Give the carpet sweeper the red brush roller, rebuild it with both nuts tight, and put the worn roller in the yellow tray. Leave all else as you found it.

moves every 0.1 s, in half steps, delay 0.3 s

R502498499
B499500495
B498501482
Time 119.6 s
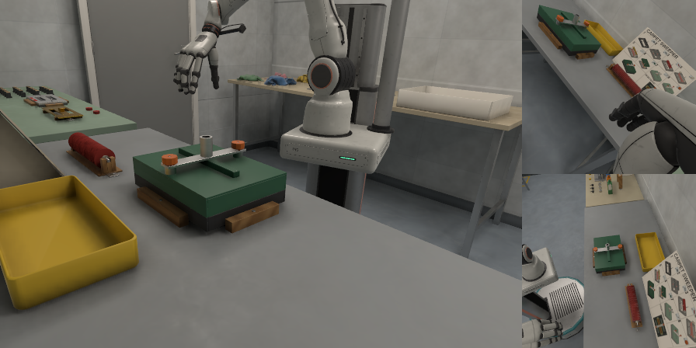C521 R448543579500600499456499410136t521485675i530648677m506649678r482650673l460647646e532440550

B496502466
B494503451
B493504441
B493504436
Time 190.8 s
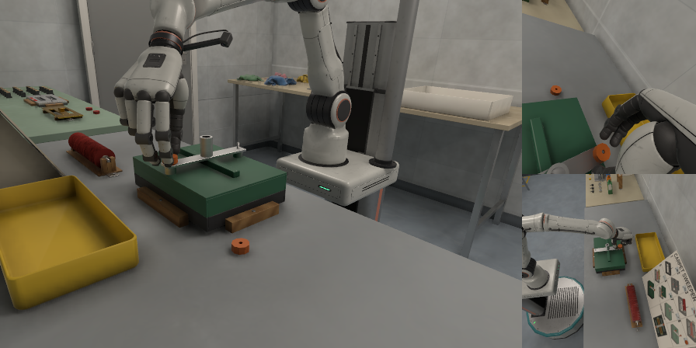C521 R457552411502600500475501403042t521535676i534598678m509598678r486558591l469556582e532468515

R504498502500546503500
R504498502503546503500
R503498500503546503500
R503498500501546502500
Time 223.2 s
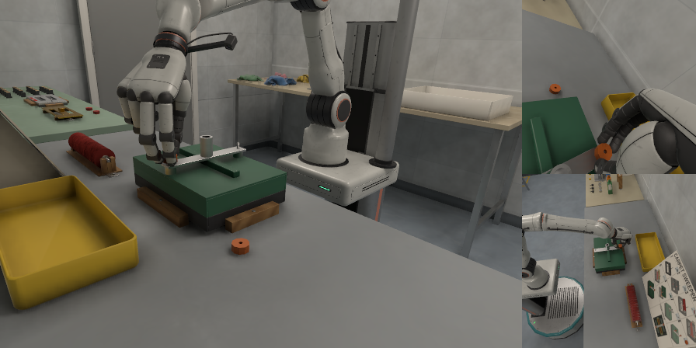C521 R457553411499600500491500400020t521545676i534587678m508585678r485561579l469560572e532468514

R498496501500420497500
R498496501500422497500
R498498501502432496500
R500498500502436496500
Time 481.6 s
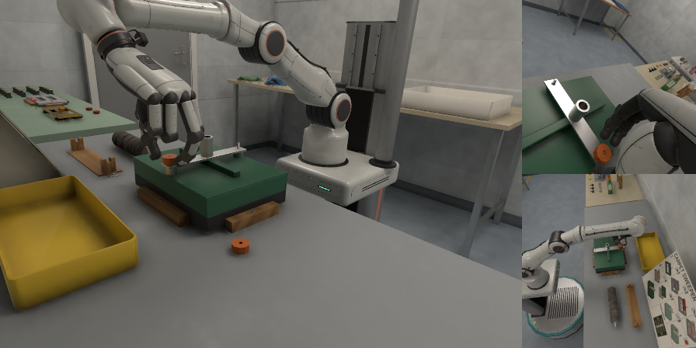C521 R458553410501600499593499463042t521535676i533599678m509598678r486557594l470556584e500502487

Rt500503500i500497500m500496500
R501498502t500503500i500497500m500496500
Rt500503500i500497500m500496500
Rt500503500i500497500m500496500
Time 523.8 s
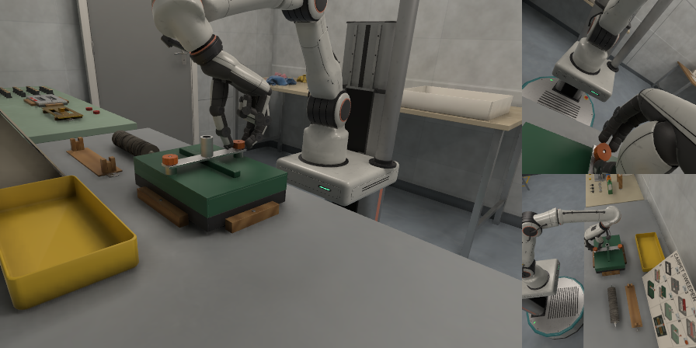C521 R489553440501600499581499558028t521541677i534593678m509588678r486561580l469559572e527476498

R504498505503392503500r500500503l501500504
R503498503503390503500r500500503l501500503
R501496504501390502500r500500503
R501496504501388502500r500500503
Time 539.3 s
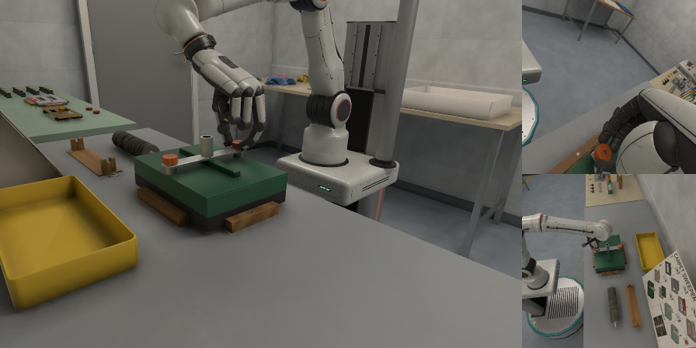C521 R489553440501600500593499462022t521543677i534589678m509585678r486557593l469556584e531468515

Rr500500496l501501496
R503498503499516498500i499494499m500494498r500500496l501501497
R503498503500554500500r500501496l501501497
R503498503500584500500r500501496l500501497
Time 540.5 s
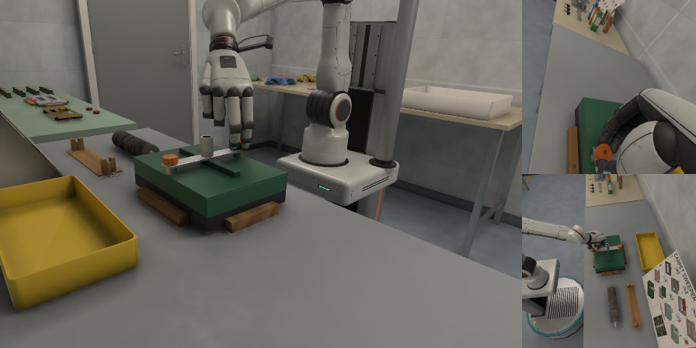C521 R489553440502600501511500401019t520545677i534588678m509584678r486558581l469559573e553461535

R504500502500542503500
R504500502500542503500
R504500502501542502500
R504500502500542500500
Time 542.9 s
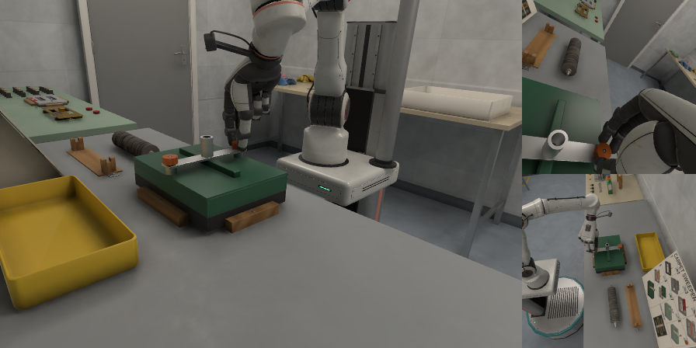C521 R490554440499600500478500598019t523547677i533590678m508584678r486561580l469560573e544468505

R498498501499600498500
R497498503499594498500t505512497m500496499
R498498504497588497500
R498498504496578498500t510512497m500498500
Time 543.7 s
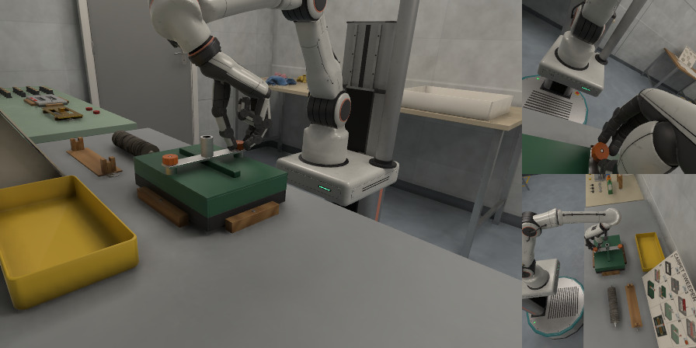C521 R490553439500600501594499535015t515547676i534588678m508580677r486561580l469560573e526475500

Rt508509498i499495498m500499499
Rt501504500i500498500
Rt498500500i500501500m500501500
Rt498500499i500501500m500502500
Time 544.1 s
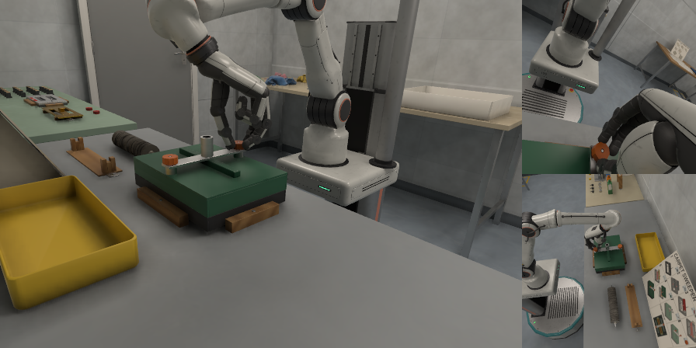C521 R490553439501600500595499532017t519546676i534588678m508580676r486561580l469560573e526475501

Rt499499499i500502499m500503500
Rt500498500i500503500
Rt501495500i500506500m500508500r500499502l500499502
R500498503t503489500i500510500m500517501r500500505l499500504
Rt504486500i500514500m501520501r500499506l500498505
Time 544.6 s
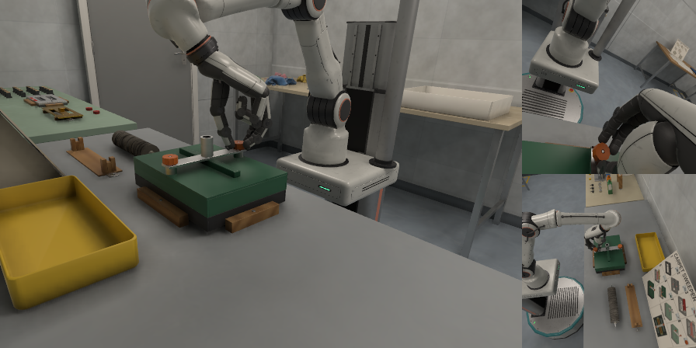C521 R490553439501600500595499532020t516545676i534590678m508583676r486561580l469560573e526475502

Rt503484500i500516500m501518501r500495506l502497508
Rt502489500r500496506l502497505
Ri500503500r500499507l501498504
Rl500500502
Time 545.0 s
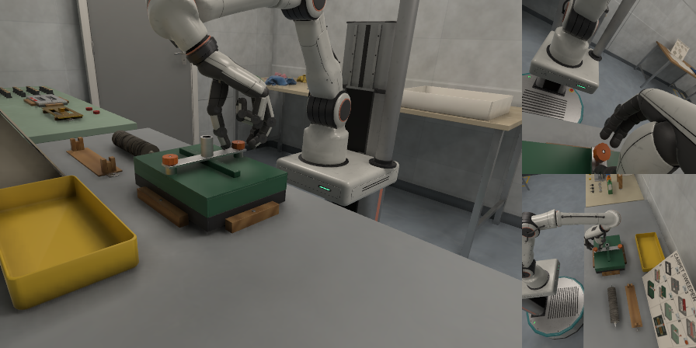C521 R489553439501600500595499532045t519534676i534601678m508600677r486560585l468559577e526475502

Rl500500502
R500496503500496500500
R501482504500472500500
R501468504500448500500l501500501
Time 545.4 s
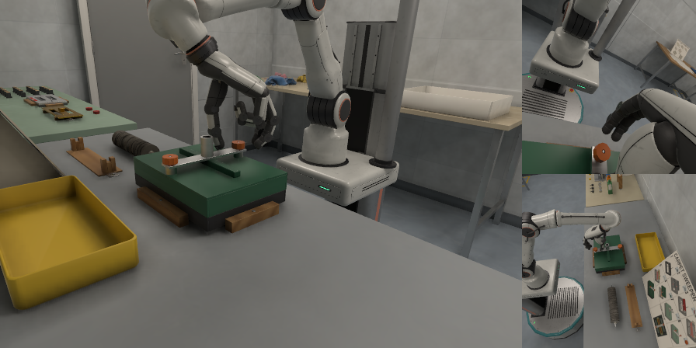C521 R489553439501600500595499532066t521523676i534610678m509610678r486557593l470556583e526475502

R503468503500438500500
R501480502501436502500
R501488502503434500500
R504492502503434500500
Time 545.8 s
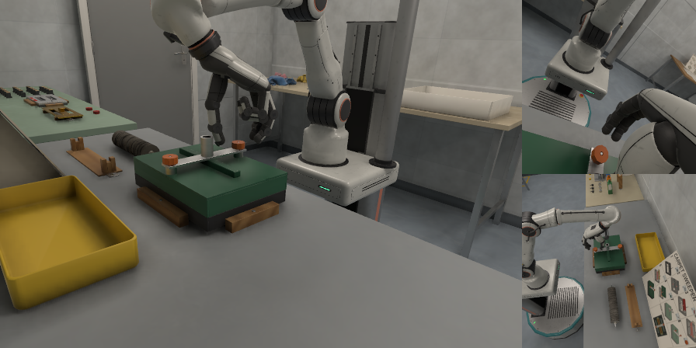C521 R489549440501600499583500556066t521523676i534610678m509610678r486557594l470556584e527475499

R504494502501436502500
R503494503501436502500
R501492504501434502500
R501492504501436502500
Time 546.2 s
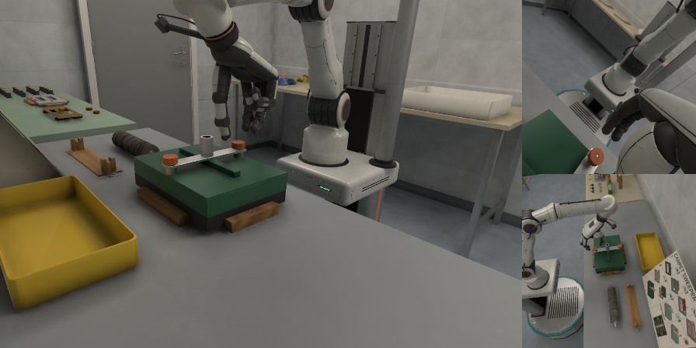C521 R490546440501600499547501589066t521523676i534610678m509610678r486557594l470556585e532474497

R503492503501436502500
R503494503501436502500
R501492504501436502500
R498492507500436503500
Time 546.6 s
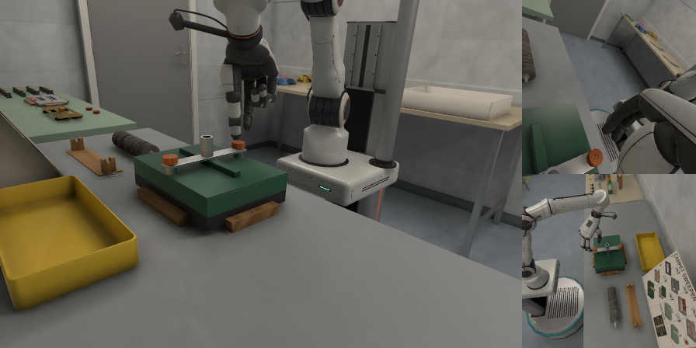C521 R490545440501600499505501600066t521523676i534610678m509610678r486557594l470556585e538471500

R490492513500436503500
R478492521501438502500
R451492538503440503500
R427496556504442507500
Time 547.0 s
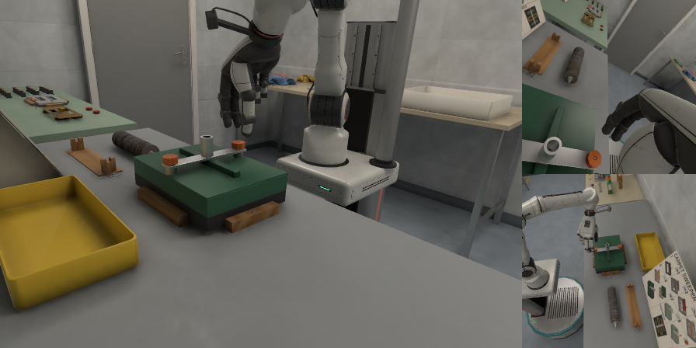C521 R489544441500600500456500590066t521523676i534610678m509610678r486557594l470556585e545467509

R417504566503442510500
R417512566502444509500
R417516566500444510500
R419516565500446513500
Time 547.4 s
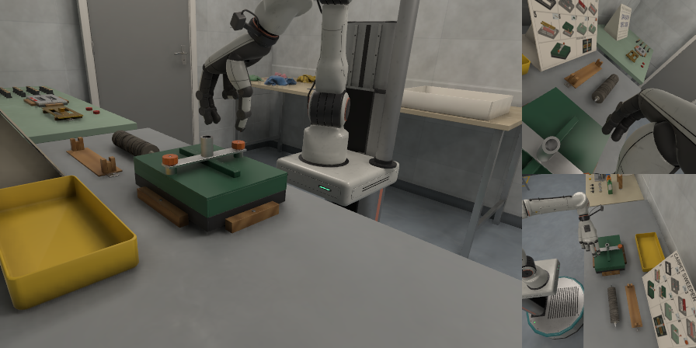C521 R479544448498600503420497560066t521523676i534610678m509610678r486557594l470556585e551462524

R422516562499448514500
R425516560499450511500
R435514554498456510500
R446510545496464511500
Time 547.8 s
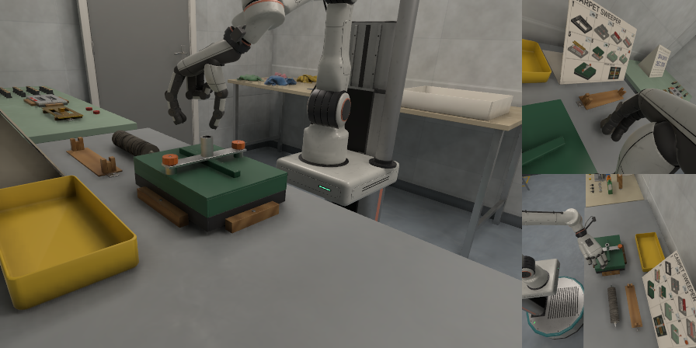C521 R460547462492600502402492520066t521523676i534610678m509610678r486557594l470556585e558461540

R451510541498468510500
R457508536496472508500
R465504529495478507500
R474502524497484505500
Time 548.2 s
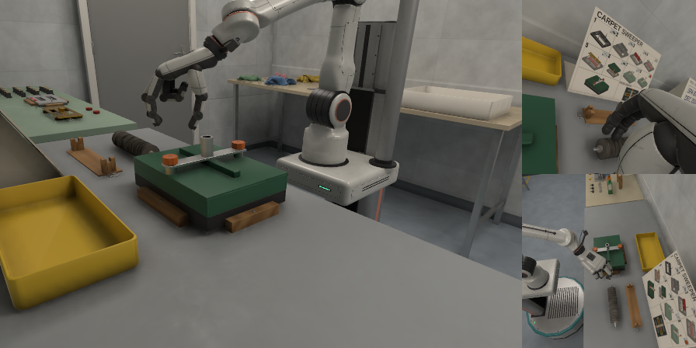C521 R445551472487599498402487486066t521523676i534610678m509610678r486557594l470556585e565462543

R477504522498486504500
R475504520498486504500
R475504520498486504500
R475504520500486503500
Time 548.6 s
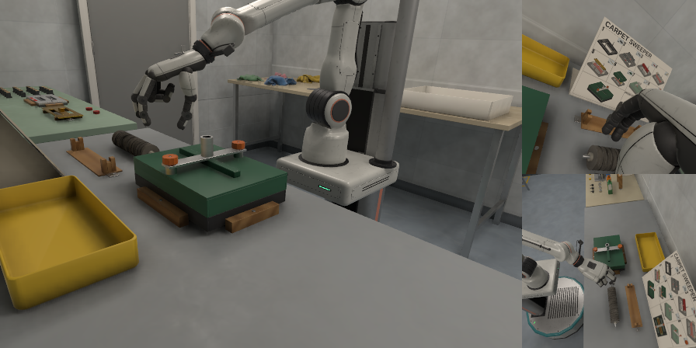C521 R437553478484599493407483466066t521523676i534610678m509610678r486557594l470556585e564462540

R475506520500486503500
R475508520497484503500
R474508522497482503500
R474508522498482504500
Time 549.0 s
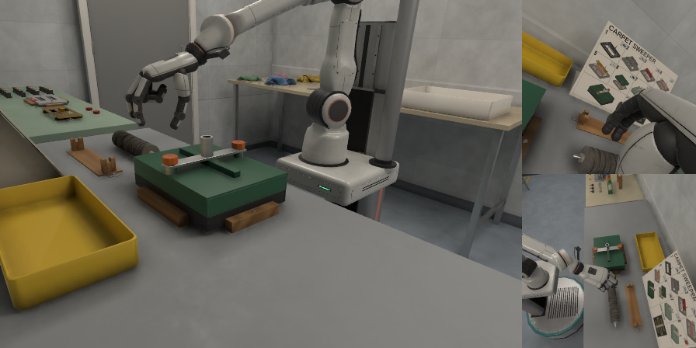C521 R432554482483598491411481457066t521523676i534610678m509610678r486557594l470556585e561461539

R473506520498482504500
R473508520497482503500
R474514522497482503500
R474528522498482504500
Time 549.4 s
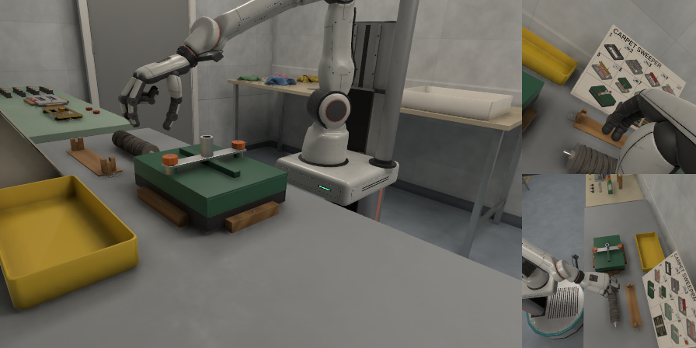C521 R426555486483598487418479446066t521523676i534610678m509610678r486557594l470556585e555461537

R477534519498486504500
R488522510498492501500
hold
hold
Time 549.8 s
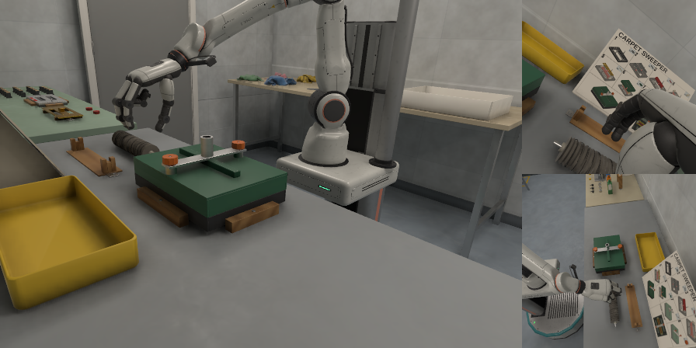C521 R419560491483597483428475435066t521523676i534610678m509610678r486557594l470556585e543462536

hold
R497516500
R493532498
R492538496
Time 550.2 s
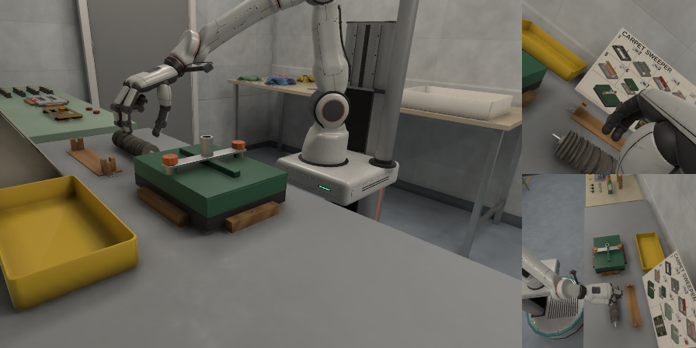C521 R418562491483597482430475433066t521523676i534610678m509610678r486557594l470556585e541463536

R493534495
R496528495
R497520497
hold
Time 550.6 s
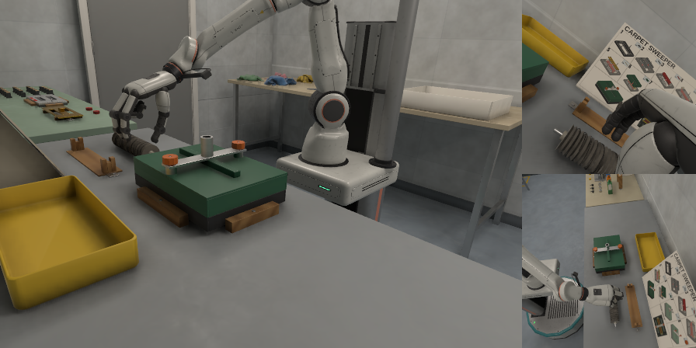C521 R417567491483597482430475433066t521523676i534610678m509610678r486557594l470556585e537463536

hold
hold
Rt501505500i500495500m500495500
hold
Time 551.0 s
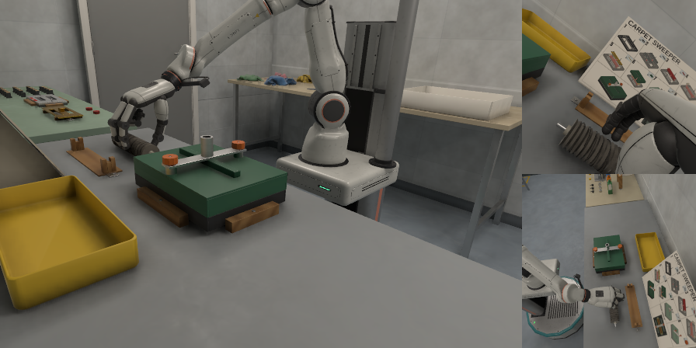C521 R415572490483597482430475433066t521523676i534610678m509610678r486557594l470556585e534464535

Ri500496500m500495500
Rt500503500i500496500m500495500
Rt500503500i500496500m500495500
Rt500503500i500496500m500495500
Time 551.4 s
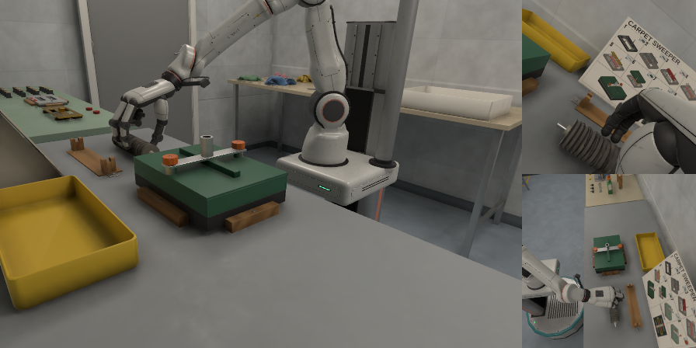C521 R416572490483597482430475433057t522527676i534605678m509605678r486557594l470556585e534464535

Rt500503500i500496500m499500500
Rt500503500i500496500m500501500
Rt500499500i500501500m500499500
Rt501512498i499495499m500492498r500500498l500500498
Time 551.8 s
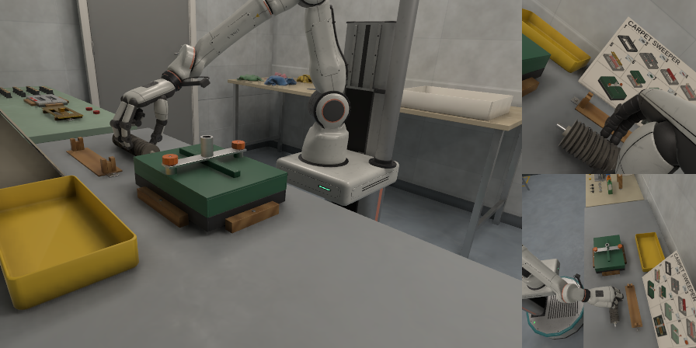C521 R416572490483597482430475433049t522530676i534600678m509600678r486557594l470556585e534464535

Rt502526494i498488497m500486496r500500496l500500496
Rt503536490i498482496m499483494r500500496l501500496
R501492502m499483494r500500496l501501496
R501476502t503536490i498482496m499481494r500500496l501501496
R500456500i498482495r500501496
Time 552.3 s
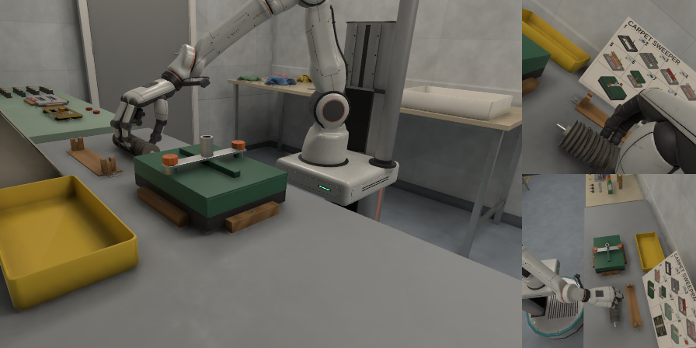C521 R416572490483597482430475433045t522533676i533599678m509599678r486557591l470556582e534464535

R502440499r500501496l500501497
R503432500
R501428502t503537489m500483494r499501496l500501497
R500446500
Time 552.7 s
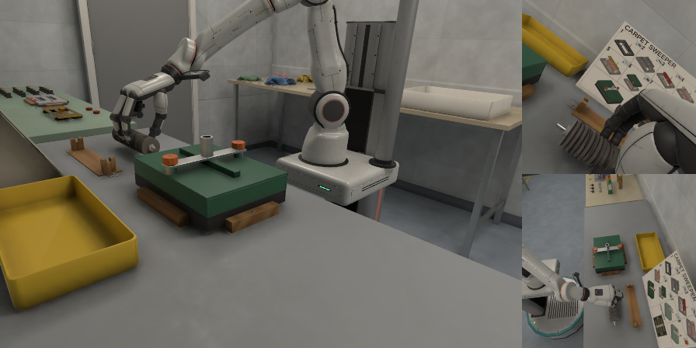C521 R416566490483597482430475433044t522532676i533597678m509597678r486558586l470557577e537464536

R500474500r500501497l500501497
hold
Rt502537489r500502498l500501499
hold
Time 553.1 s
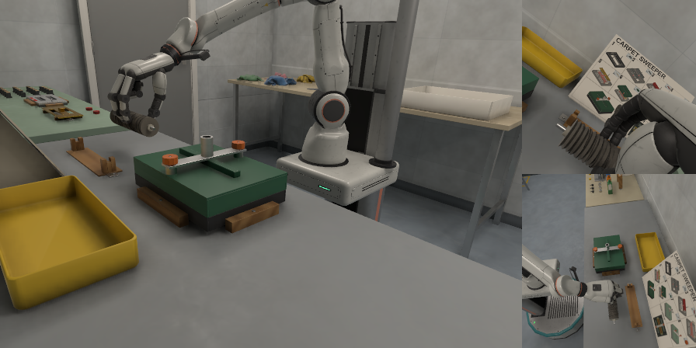C521 R416553490483597482430475434044t522532676i533597678m509597678r486558582l469558574e543462536

R504494476502500499500
R505486434
R506480404503500497500
R507478396
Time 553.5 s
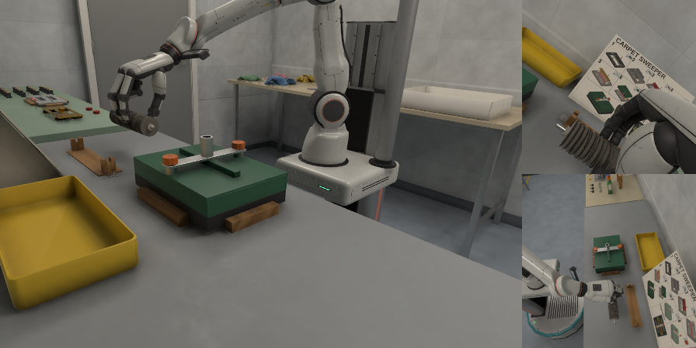C521 R416553488483597482430476433044t521532676i533597678m509597678r486560580l469560572e543462536

R507478396503502500500
R507478396502502499500
R507478396502500499500
R507480398502500499500
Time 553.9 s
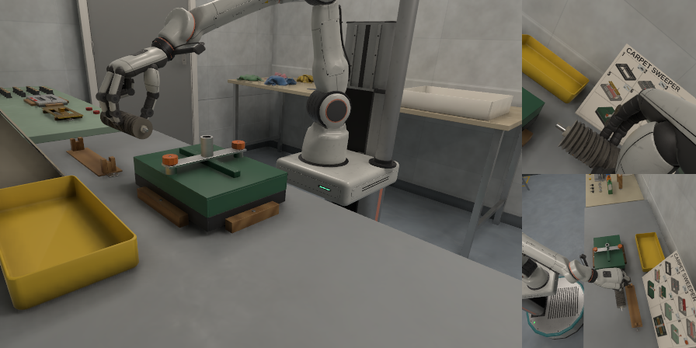C521 R417550466486598485428479433044t521532676i533597678m509598678r486560580l469560572e541463532

R507480396502500499500
R507486396
R506490394500500500500
R507492396500500497500
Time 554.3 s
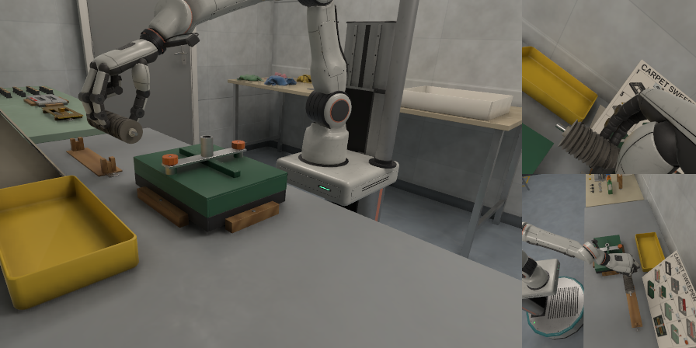C521 R419547447488598487428483433044t521532676i533597678m509598678r486560580l469560572e537464528

R508492397500500497500
R507494396500500500500
R507494398500500500500
R507494398502500499500
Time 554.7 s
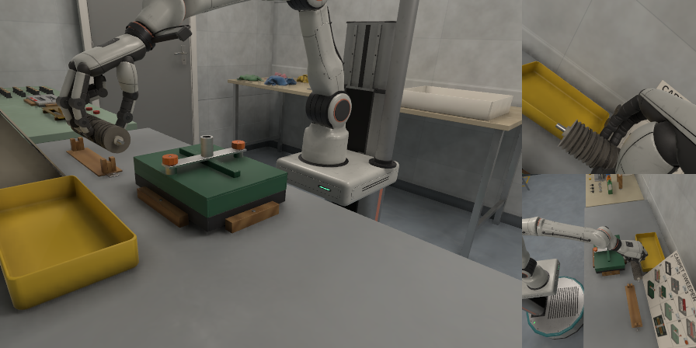C521 R420545423490599490427486433044t521532676i533597678m509598678r486560580l469560572e530467519

R507498398502502499500
R504508398
R504520401499500498500
R506532407500500497500
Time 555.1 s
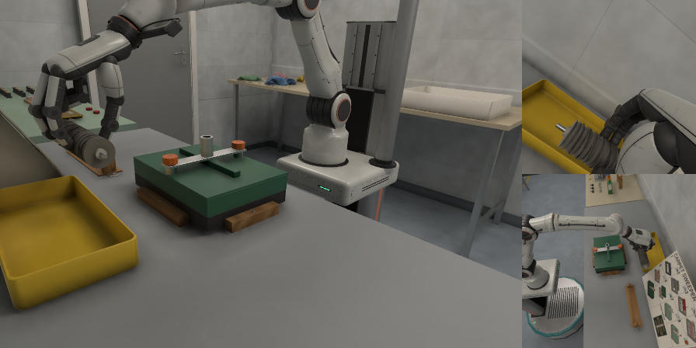C521 R422545397493599492426489433044t521532676i533597678m509598678r486560580l469560572e520477502

R505536418
R504534427
R502524449498500501500
R501510479t504537489i499484496m499482493r499501499
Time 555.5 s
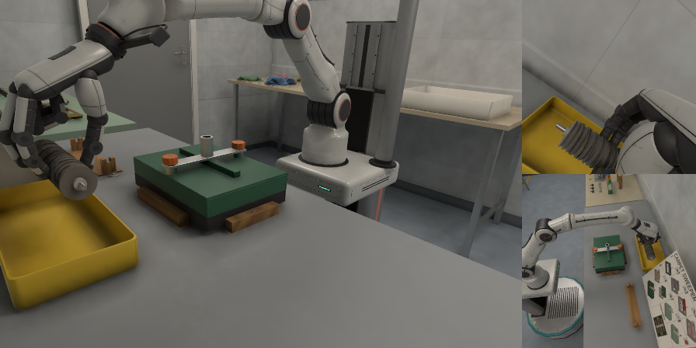C521 R423550379495600494426492434044t521532676i533597678m509598678r486560580l469560572e515487490

hold
hold
hold
hold
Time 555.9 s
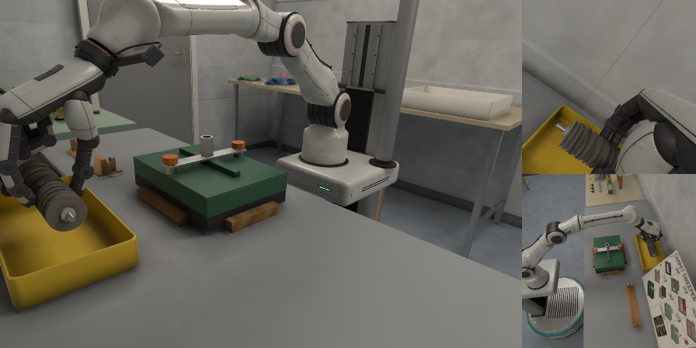C521 R423555369495600494425492434044t522532676i534597678m509597678r486561579l469560572e512497481

hold
R498496504
hold
hold
hold
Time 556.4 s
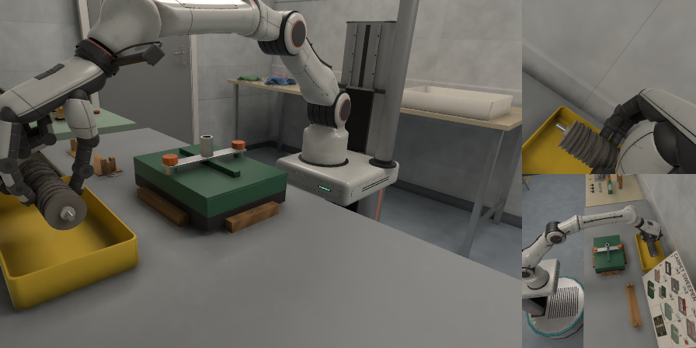C521 R423555370494600493426491434044t522532676i534597678m509597678r485561579l469560572e512497482

R491524508
R483550511
R486562509
R495554504
R501540502
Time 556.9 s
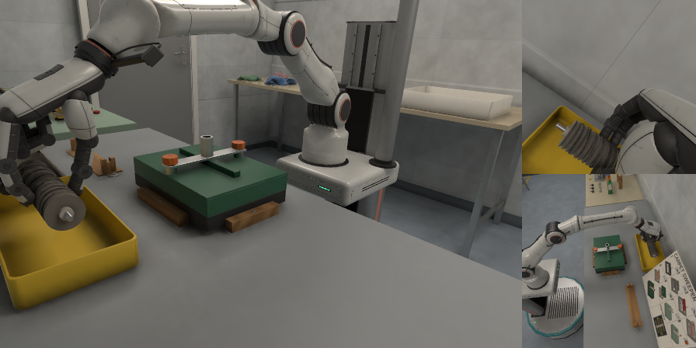C521 R422557370494600493426491434044t522532676i534597678m509597678r485561579l469560572e511497482

R501526502500502500500
R501510502
hold
hold
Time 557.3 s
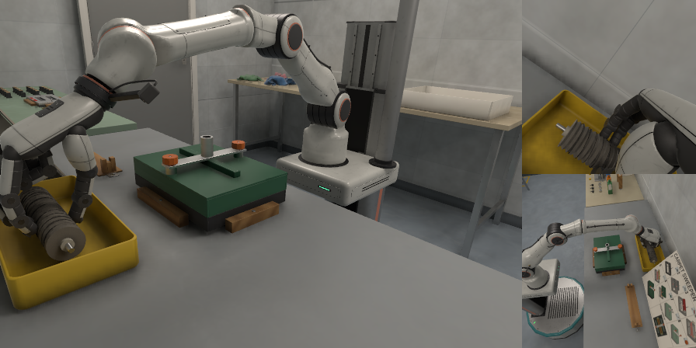C521 R420569371495600494426492434044t522532676i534597678m509597678r485561579l469560572e510498482

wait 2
Rt502519496i499492498m499491497
Rt499500500i500499500m500499500
Rt500499500i500501500m500501500
Rt500499500i500502500m500502500
Rt500499500i500502500m500502500
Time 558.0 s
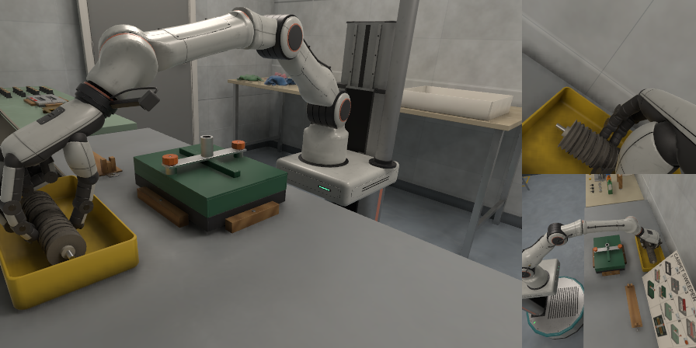C521 R420571371495600494425492434044t522532677i534597678m509598678r485561579l469560572e510499481

Rt500498500i500503500m500502500
Rt500494500i500507500m500507500r500498505l501497503
Rt500496500l500498504
Rt500498500r500498510l501497508
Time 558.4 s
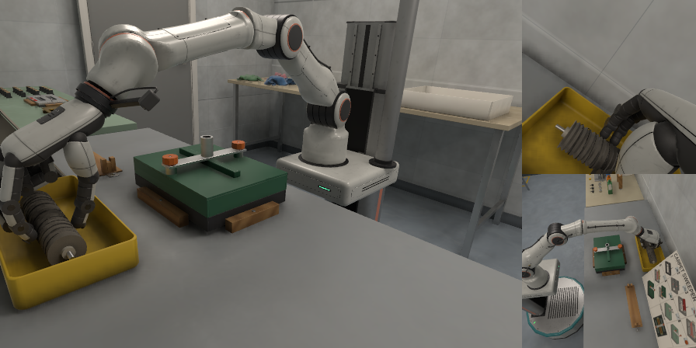C521 R420571371495600494425492434049t522529677i534600678m509600678r485561579l469560572e510499481

Rt500501500l501500505
R501482502r500500505l501500503
R501452504r500500503l500500502
R504426507r500500503l500500502
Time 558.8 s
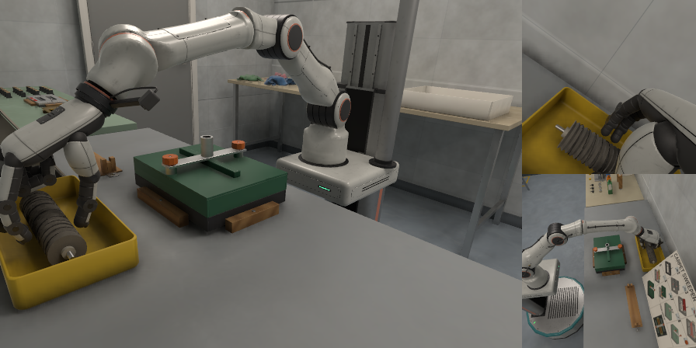C521 R420571371495600494425492434060t522525677i534606678m509607678r486558586l469557577e510499481

R506420511l500500502
R513424515r500499502l501500502
R519422523
R527424532l501499501
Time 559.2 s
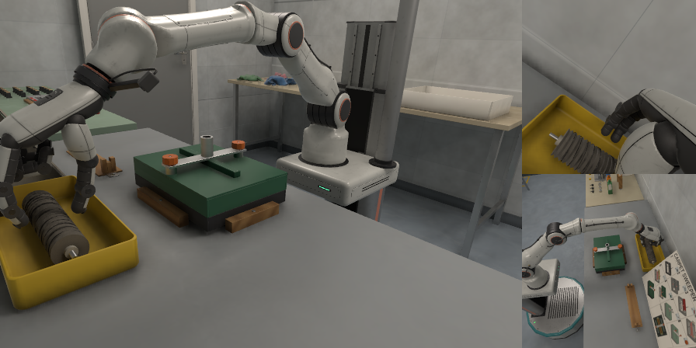C521 R421562371494600493425491434060t522526677i534607678m509607678r486558592l469556582e511497482

R532426539l501499501
R536428543
R534430544
R526446535
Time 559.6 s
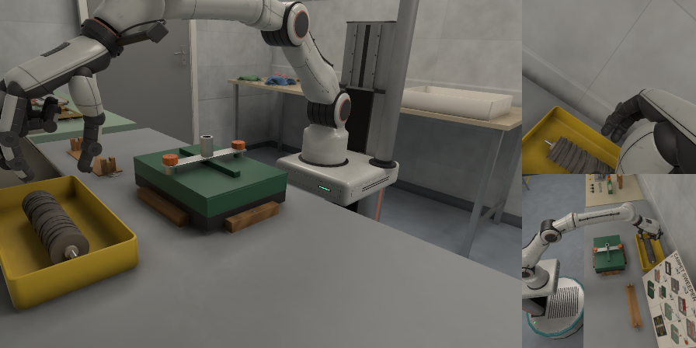C521 R425546376494600493425491434060t522526677i534607678m509607678r486557594l470556584e515490487

R512474518
hold
hold
hold
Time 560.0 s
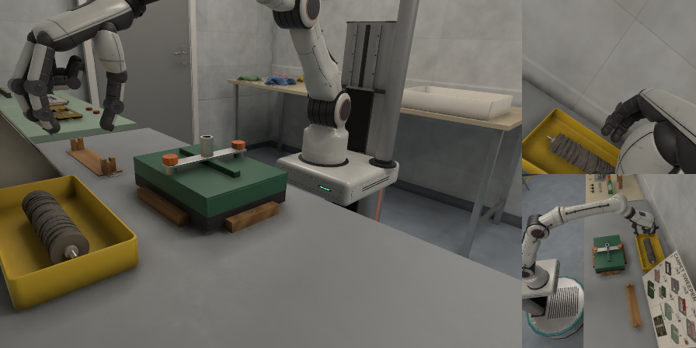C521 R431531384494600493425490434060t522526677i534607678m509607678r486557594l470555584e521480495

hold
hold
hold
hold
